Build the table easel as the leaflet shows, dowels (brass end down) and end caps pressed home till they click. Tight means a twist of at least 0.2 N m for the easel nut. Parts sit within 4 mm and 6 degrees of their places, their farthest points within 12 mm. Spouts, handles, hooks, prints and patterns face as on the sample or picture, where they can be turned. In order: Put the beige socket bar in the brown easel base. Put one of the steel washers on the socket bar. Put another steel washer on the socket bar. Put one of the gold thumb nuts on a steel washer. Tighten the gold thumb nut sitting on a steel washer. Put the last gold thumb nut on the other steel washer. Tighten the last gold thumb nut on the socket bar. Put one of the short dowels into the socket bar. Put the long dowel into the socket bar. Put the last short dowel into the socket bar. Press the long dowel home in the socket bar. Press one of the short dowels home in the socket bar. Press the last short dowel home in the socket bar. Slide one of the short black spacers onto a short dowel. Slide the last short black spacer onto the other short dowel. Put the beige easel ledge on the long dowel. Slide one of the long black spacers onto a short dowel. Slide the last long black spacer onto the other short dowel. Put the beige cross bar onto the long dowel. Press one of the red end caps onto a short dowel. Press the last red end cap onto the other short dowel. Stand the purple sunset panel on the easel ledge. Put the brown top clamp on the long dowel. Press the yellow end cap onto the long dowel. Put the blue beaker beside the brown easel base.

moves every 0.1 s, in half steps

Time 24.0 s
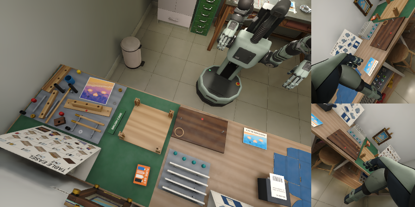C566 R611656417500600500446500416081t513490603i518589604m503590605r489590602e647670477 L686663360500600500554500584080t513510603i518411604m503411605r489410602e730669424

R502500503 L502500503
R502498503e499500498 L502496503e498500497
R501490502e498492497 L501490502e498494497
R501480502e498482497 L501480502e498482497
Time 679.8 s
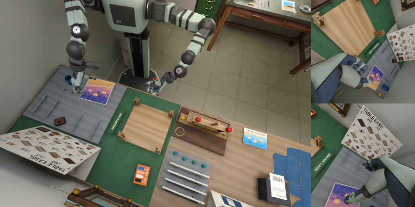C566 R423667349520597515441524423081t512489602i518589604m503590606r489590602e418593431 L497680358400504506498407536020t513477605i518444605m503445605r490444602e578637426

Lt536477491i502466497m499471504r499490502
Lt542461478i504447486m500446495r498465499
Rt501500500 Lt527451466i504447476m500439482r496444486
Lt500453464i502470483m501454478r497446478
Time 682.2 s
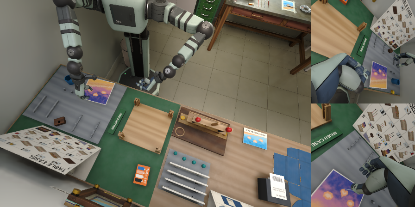C566 R411702356516594531462535415034t513516605i518563606m503562605r489562602e407604423 L481687367406514530511427567000t518463568i515461604m505463563r492466556e575639422

R465590521510480500500t501511498i500493498m500497499r500495500 L456518526470520498500
R465588521509482498500t500499500i500496500m500498500r500499500 L456516526470520498500i500501500
R469580520507484497500t500503500m500495500r500498500 L454516527470522498500i500500501
R476560516504486499500t500506499i500496500m500498500 L454518527470522498500
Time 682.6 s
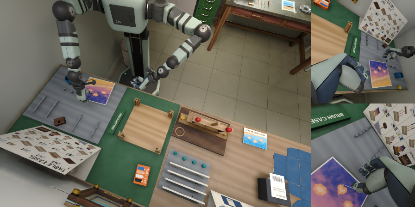C566 R404719360513591539473541413029t513518604i517559606m503560605r489560602e402615418 L472691373411523541521442579000t518463568i515460605m505463563r492466556e572640418

R485538511504492501500t500499500i500499500r500500501 L455518528470522498500
R495516505502496500500t499500500r500499500 L455516528470522498500
R499502504t499498501m500499500 L455518528470522498500
L455518528470522498500e473516474
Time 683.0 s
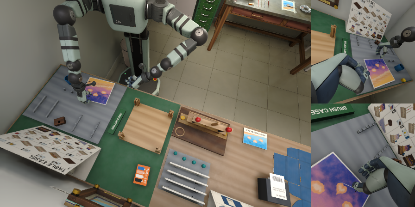C566 R403723361511591541476542413027t512519604i517558605m503559605r489559602e401619417 L463696378419534548534460585000t518463568i515461604m505463563r492466556e567642413

Rt500501500 L455518528468522497500
L454516527468520497500
R498498502 L454516527470520498500
L455516528470522498500
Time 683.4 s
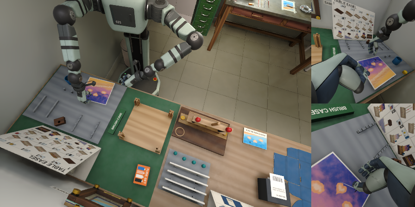C566 R403723361511591541476542413026t512520604i517558605m503559605r489559602e401619417 L454700384428546551547479586000t518463568i515461604m505463563r492466556e561644408

L455518528470522498500
L454518527470522498500
L454518527470522498500
L455516530470522498500
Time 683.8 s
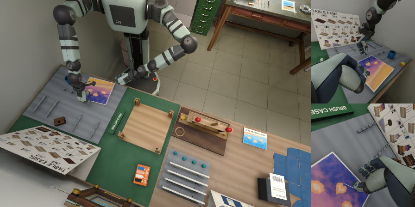C566 R403723361511591541476542413026t512520604i517558605m503559605r489559602e401619417 L446704389436557551559495580000t518463568i515461604m505463563r492466556e553645403

L455516530470520498500
L455516530470520498500
L455518528470522498500
L455518528470522498500e453514482
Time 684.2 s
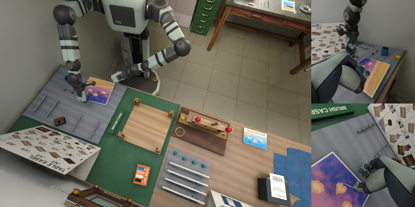C566 R403723361511591541476542413026t512520604i517558605m503559605r489559602e401619417 L436709395445570546573513568000t518463568i515461604m505463563r492466556e544646398

L455518530470522498500e452514484
L455516530470520498500e450508484
L455516530468520497500e444504484
L455516530468522497500e448504487
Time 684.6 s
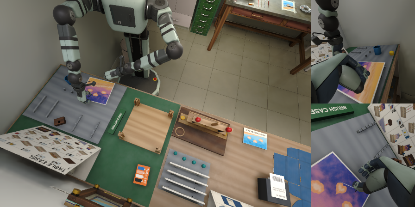C566 R402723361511591541476542413026t512520604i517558605m503559605r489559602e401619417 L426713400453580536582525551000t518463568i515461604m505463563r492466556e534648395

L455516530470522498500e445510491
L455520530470522498500
L455518530470520498500
L455518530470520496500
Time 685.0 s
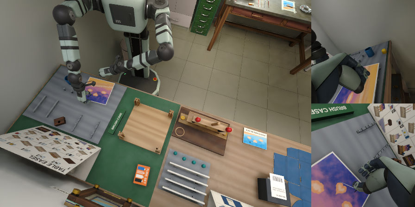C566 R402723361511591541476542413026t512520604i517558605m503559605r489559602e401619416 L418717405459587526589532534000t518463568i515461604m505463563r492466556e522650393

L457516530470522498500
L457518530470522498500
L457518530470522498500
L457516528470520498500
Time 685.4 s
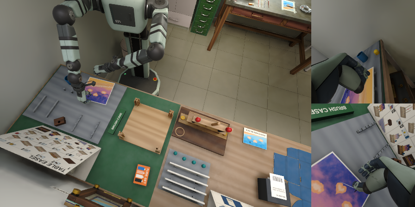C566 R402723361511591541476542413026t512520604i517558605m503559605r489559602e401619416 L408721412464593511593535509000t518463568i515461604m505463563r492466556e510650393

L462514525474518499500
L473512521480514498500
L485508513488508500500
L494502507494504499500
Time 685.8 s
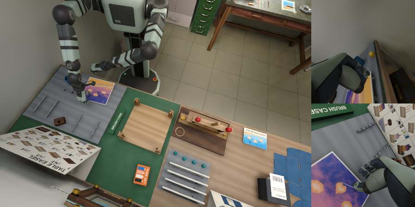C566 R402723361511591541476542413026t512520604i517558605m503559605r489559602e401619416 L403724415465594502594535496000t518463568i515461604m505463563r492466556e501650394

hold
hold
R502498502
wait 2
R504498503
R504498501
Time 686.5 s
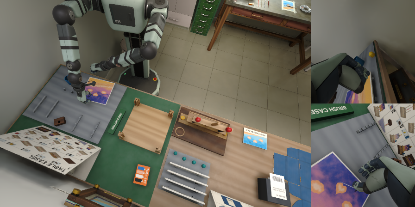C566 R403723361511591541476542413026t512520604i517558605m503559605r489559602e401619416 L403724415466594502594534496000t518463568i515461604m505463563r492466556e500649394

L504498501
R502498502
hold
hold
R502504502
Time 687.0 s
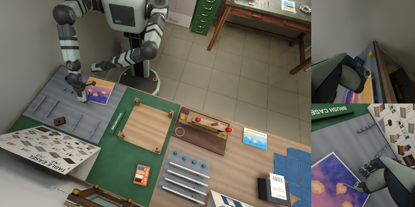C566 R403723361511591541476542413026t512520604i517558605m503559605r489559602e402619416 L403724415466594502594534496000t518463568i515461604m505463563r492466556e501649394

R502512502 L500500502
R500524502
R500534502
R500536502
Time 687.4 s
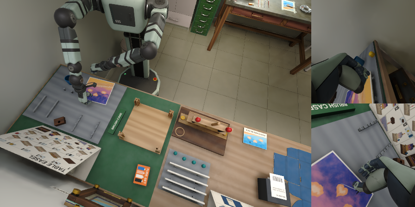C566 R403728361511591541476542413026t512520604i518558605m503559605r489559602e401623415 L403724415466594502594534496000t518463568i515461604m505463563r492466556e500649394

R500530502498500500500
R500520502
R502512502
hold
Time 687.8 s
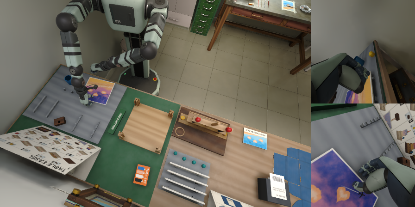C566 R402733360512591540476542412026t512520604i518558605m503559605r489559602e401627414 L403724415466594502594534496000t518463568i515461604m505463563r492466556e500649394

R502500502
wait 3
L502498502
R502500502
R502504502
R502506502
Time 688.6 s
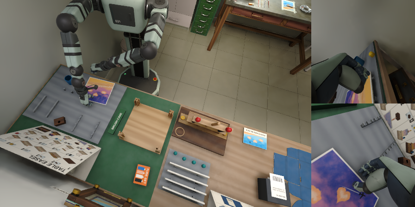C566 R402733360512591540476542412026t512520604i517558605m503559605r489559602e401627414 L403724415466594502594534496000t518463568i515461604m505463563r492466556e500649394

R502506500
R502498502
Ri500503500
hold
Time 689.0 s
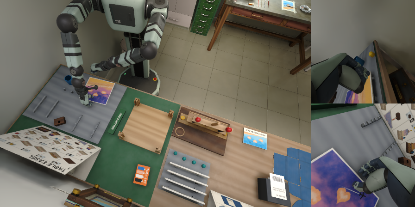C566 R403734360512591540476542412025t512520604i517558605m503558605r489559602e401628414 L403724415466594502594534496000t518463568i515461604m505463563r492466556e500649394

hold
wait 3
R503498505i501501501
R504500511
R506500520
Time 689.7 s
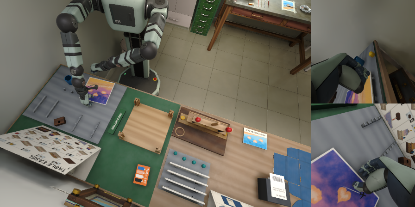C566 R403734361512591540476541412026t512520604i518559605m503558605r489559602e401627414 L403724415466594502594534496000t518463568i515461604m505463563r492466556e500649394

R510502529
R512498531
R512496533i500501500
R512494533i499501500
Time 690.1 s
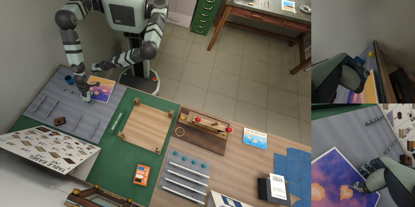C566 R405733367512591540476542412026t512520604i518559606m503559605r489559602e401623415 L403724415466594502594534496000t518463568i515461604m505463563r492466556e500649394

R510492531i499500500
R509494524
R507496518
R504500511
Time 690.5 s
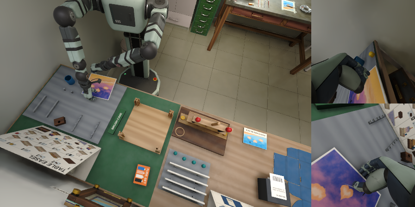C566 R406733371512591540476542412026t512520604i517559606m503559605r489559602e402620416 L403724415466594502594534496000t518463568i515461604m505463563r492466556e500649394

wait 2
R502498502
hold
L502502502
R500496498502500500500 L502508502
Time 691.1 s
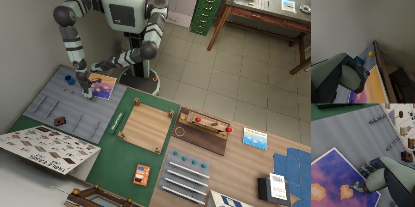C566 R406733372512591540476542412026t512520604i517559606m503559605r489559602e402620416 L403724415466594502594534496000t518463568i515461604m505463563r492466556e500649394

R495494497509500498500 L501518504
R486496497517500495500 L501528504
R478498497526498493500 L502530502
R474500497530498492500 L502526502
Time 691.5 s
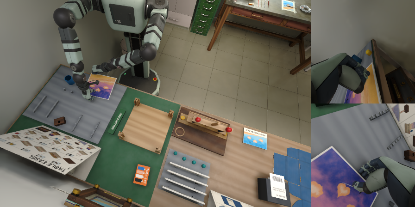C566 R404732371514585550478552418026t512520604i517559606m503559605r489559602e400623415 L403729415466594502594534496000t518463568i515461604m505463563r492466556e499653395

R472500498533498490500 L502518500
R473500501535498491500 L502510502
R479500502528498494500 L502504502
R487498503519498496500
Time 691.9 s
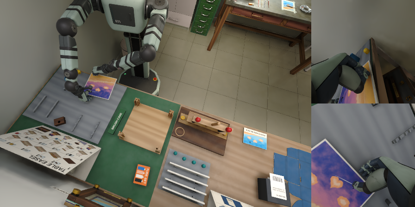C566 R398732371518571569483571432026t512520604i517559606m503558605r489559602e398634414 L403732415466594502594534496000t518463568i515461604m505463563r492466556e499655396

R495498503511500498500
R499498504504500499500
Rm500501501 Li499498501
hold
